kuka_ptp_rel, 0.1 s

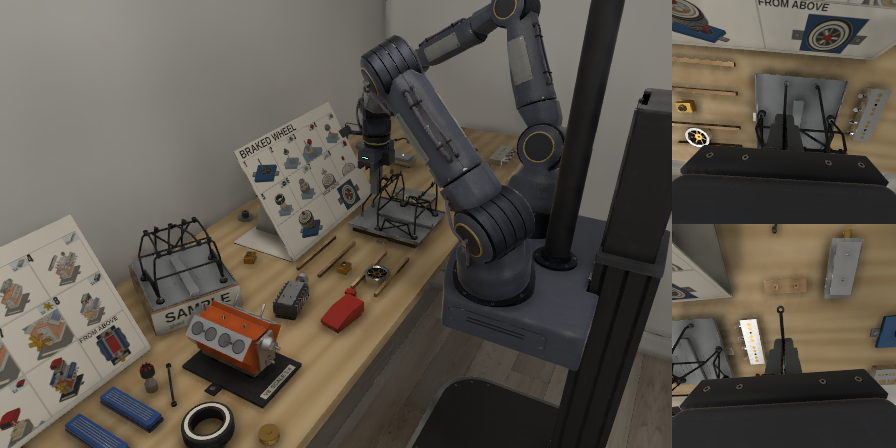R joints 8 26 -10 91 -17 59 -8, 472 -360 148, 0 0 -100, 1 -100 0, 3. L joints -28 52 13 86 -31 60 57, 441 -74 116, 0 0 -100, -1 -100 0, 3. Torso joints 503. Base. Camera -149 1066 751, 46 -73 -50, -85 -52 -3

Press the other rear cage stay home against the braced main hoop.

R: GRIP(0.0)
L: PTP_REL {A1 0.02, A2 0.31, A3 -0.17, A4 0.21, A5 -0.14, A6 -0.53, A7 0.12}
L: GRIP(0.4)
